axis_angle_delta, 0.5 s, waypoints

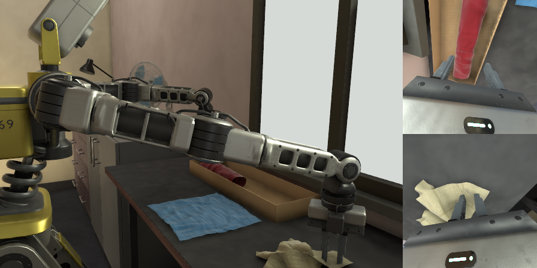R 562 -467 15, 0 0 -100, 64 -77 0, 20. L 597 154 123, 21 0 -98, -98 -3 -21, 69. Base. Camera -2 -935 414, 44 88 -18, 89 -45 1

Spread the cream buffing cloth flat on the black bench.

right position: 0.4 -0.5 -0.1; rotation: -0.97 -0.14 0.21 0.1; gripper: 4.6
left position: 0.0 0.0 0.0
base: 0.0 0.0 0.0
